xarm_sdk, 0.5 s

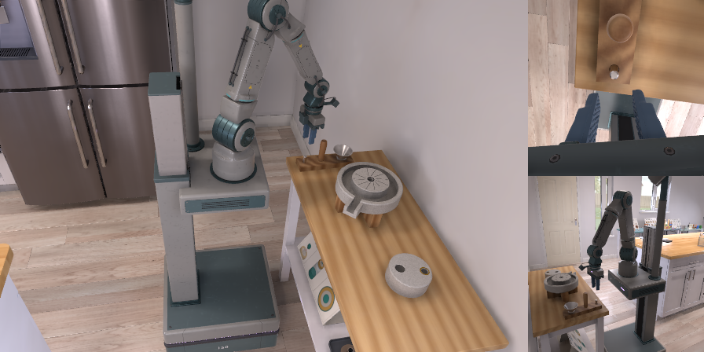R 365 137 145, 0 0 -100, 26 -97 0, 34. Base. Camera -74 -1138 1077, 16 74 -65, 99 -16 6
arm.set_servo_cartesian([364.9, 137.0, 144.8, 179.8, 0.3, 15.0])
arm.set_gripper_position(260)
base.move(0.0, 0.0, 0.0)

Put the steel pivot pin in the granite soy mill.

arm.set_servo_cartesian([363.8, 138.7, 98.0, 180.0, 0.2, 15.0])
